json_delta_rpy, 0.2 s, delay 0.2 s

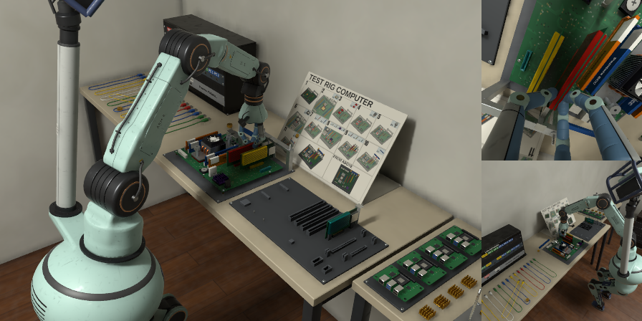R 501 155 73, -2 0 -100, 0 100 0, 5, tips 0 -15 145, 4 6 145, -6 6 142. Base. Camera -385 -991 891, 50 69 -52, 81 -59 0

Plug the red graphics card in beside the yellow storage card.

{"arm": {"position": {"x": 0.2, "y": 0.0, "z": 5.0}, "grip": 0.08, "thumb": {"thumb_x": 0.0, "thumb_y": -1.7, "thumb_z": 0.3}}}
